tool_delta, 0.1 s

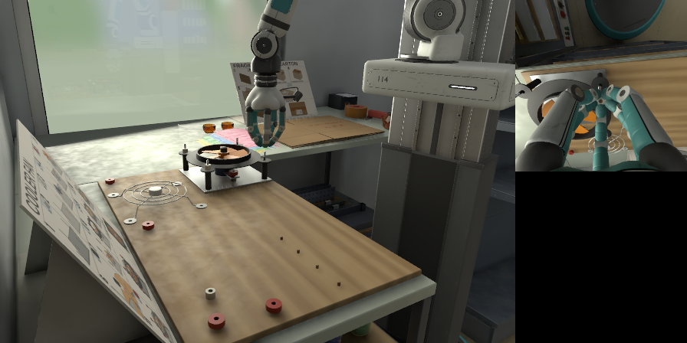R 23 293 1081, 0 100 -1, -50 -1 -87, 10, tips 0 -13 146, 13 -4 146, 8 11 146, -8 10 146, -13 -4 146. Base. Camera 1243, 0 33 94, 100 -1 0

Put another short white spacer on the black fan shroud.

R498498507501499500490t500509496i488502493m491491493r508490493l512505493 B500500500
